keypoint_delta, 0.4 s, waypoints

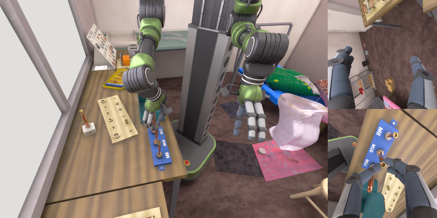R -28 462 434, -3 100 -8, -71 -8 -70, 10, tips 0 -12 145, 12 13 146, -12 18 147. L 241 344 293, -13 71 -70, 13 71 69, 126, tips 0 75 145, 12 -74 147, -12 -74 147. Base. Camera 601, 1 65 76, 100 -1 0

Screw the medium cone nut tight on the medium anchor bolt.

R512500493488499489493501546t500504499i500495498m500500500 L500500500 B500500500
